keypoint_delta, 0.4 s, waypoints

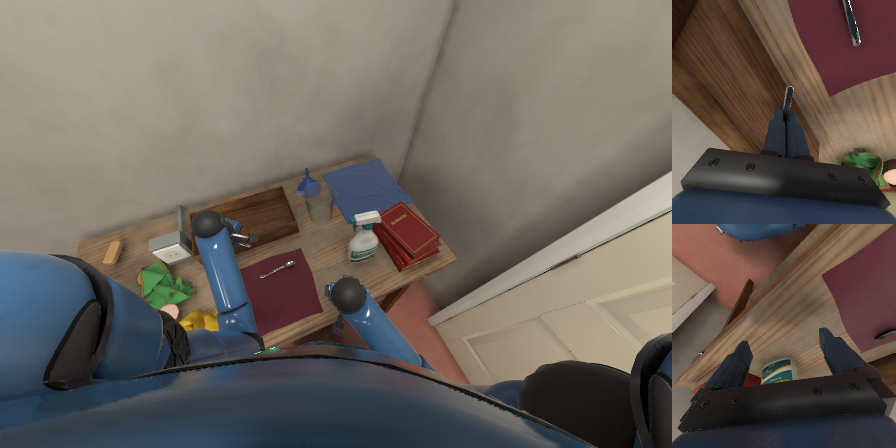R 34 702 212, 3 95 31, -99 0 12, 94. L -344 678 381, -11 94 31, -32 26 -91, 7. Base. Camera 790, 0 83 56, 100 0 0

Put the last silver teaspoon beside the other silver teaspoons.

R500500500 L574514462523501498501504487 B500500500
